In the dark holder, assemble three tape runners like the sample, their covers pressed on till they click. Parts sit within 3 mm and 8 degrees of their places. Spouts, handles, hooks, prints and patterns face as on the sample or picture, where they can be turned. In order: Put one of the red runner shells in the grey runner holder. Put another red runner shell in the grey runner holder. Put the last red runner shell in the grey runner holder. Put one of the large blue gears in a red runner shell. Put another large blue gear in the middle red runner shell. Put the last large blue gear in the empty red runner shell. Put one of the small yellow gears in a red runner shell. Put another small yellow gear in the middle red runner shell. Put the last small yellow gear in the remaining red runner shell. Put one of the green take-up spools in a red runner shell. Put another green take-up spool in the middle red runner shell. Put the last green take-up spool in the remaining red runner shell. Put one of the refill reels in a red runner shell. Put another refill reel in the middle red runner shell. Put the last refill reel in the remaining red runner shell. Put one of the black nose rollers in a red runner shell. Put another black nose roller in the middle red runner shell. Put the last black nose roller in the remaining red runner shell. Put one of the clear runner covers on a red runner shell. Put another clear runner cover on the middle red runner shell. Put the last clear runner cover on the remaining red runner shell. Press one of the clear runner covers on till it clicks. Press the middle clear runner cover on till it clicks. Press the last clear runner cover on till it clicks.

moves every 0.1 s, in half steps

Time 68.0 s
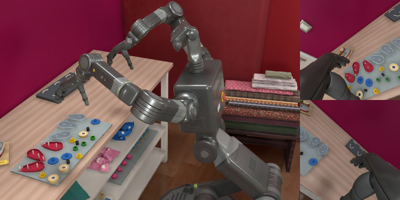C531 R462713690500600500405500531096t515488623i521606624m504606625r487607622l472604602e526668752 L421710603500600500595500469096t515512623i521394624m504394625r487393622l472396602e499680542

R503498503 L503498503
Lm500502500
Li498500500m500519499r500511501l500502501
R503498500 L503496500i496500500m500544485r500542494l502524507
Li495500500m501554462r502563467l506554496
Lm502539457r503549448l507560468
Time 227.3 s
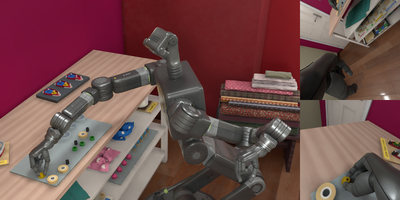C531 R386775568509591460402500478003t515533625i516558626m507544574r490540565l479539559e441730663 L589757537496591459600500491012t515473624i516435626m507456574r490460566l479461559e605761607

R497486503t501509498i501493498m500500497r500500497
R499472504m500500497r500500497l501500497
R500458506
R500450521i501491498m500500497r500501497l500501498
R498450541501502499500
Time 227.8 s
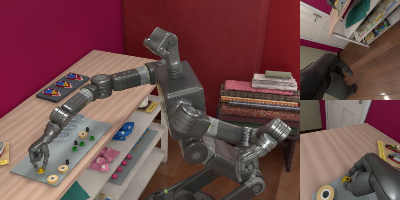C531 R386768569508591460402500479002t515534625i516558626m507544569r490540561l479540555e440726666 L589757537496591459600500491012t515473624i516435626m507456574r490460566l479461559e605761607

R497462570e471474574
R498476592500502500500m500500498r500501499l500501499e469480601
R498490611500502500500e472490618
R498496616499502499500e480498619
R498500619e488500618
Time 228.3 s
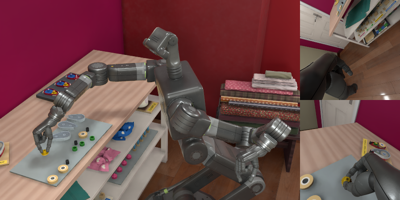C531 R386762592507591460402499481002t515534625i516558627m507544566r490542559l478541554e434722691 L589757537496591459600500491012t515473624i516435626m507456574r490460566l479461559e605761607

R498500616501502499500e499502615
R497500618501502499500e506500610
R499500618e515502610
R498502616500502497500e521502605
R498500616500502500500e528502603
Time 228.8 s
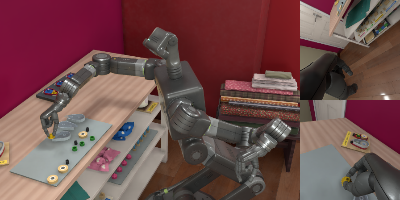C531 R386762622507591460401500483002t515534625i516558627m507544566r490542559l478541554e436723719 L589757537496591459600500491012t515473624i516435626m507456574r490460566l479461559e605761607

R498500616500502500500e534502600
R498500616501502499500
R496498615501502499500
R496500615501502499500
R498502613500502500500
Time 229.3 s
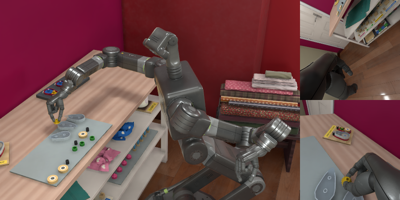C531 R386762652506591460401500485002t515534625i516558627m507544566r490542559l478541554e446724743 L589757537496591459600500491012t515473624i516435626m507456574r490460566l479461559e605761607

R498502613499502499500e557498575
R498500616t500507498
R498498616500502500500
R498500616501504499500
R496500615
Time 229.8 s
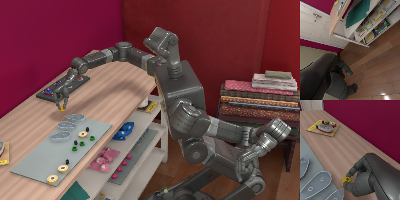C531 R386762681505591459401500487002t515533625i516557626m507544566r490542559l478541554e462724761 L589757537496591459600500491012t515473624i516435626m507456574r490460566l479461559e605761607

R496500615501502499500
R496500612500502500500
R496500615500504500500
R496500615
R498500613
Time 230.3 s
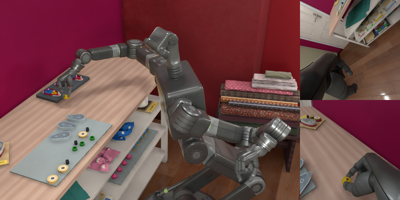C531 R386762711504591459401500490002t515533625i516557626m507544566r490542559l478541554e476725771 L589757537496591459600500491012t515473624i516435626m507456574r490460566l479461559e605761607

R498500613501502499500
R499500612
R498498613501504501500
R496500615
R498498613
